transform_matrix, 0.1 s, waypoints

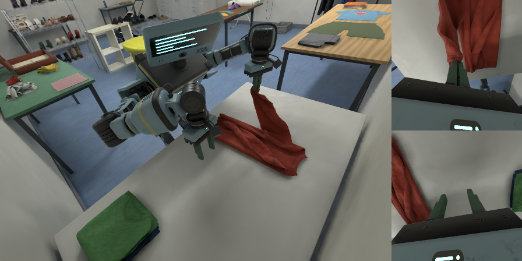R 574 -299 196, 13 0 -99, 0 -100 0, 49. L 530 113 225, 0 0 -100, -42 -91 0, 3. Base. Camera 863 -585 669, -55 49 -67, 73 67 -12
right matrix: 0.992 -0.004 0.128 0.574 -0.004 -1.000 0.001 -0.299 0.128 -0.002 -0.992 0.196; gripper: 0.049
left matrix: 0.906 -0.424 0.005 0.530 -0.424 -0.906 0.002 0.113 0.003 -0.004 -1.000 0.225; gripper: 0.003
base: 0.000 0.000 0.000

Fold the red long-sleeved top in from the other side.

right matrix: 0.993 -0.003 0.119 0.575 -0.004 -1.000 0.005 -0.299 0.119 -0.005 -0.993 0.198
left matrix: 0.833 -0.553 0.000 0.513 -0.553 -0.833 -0.009 0.057 0.005 0.008 -1.000 0.225; gripper: 0.004
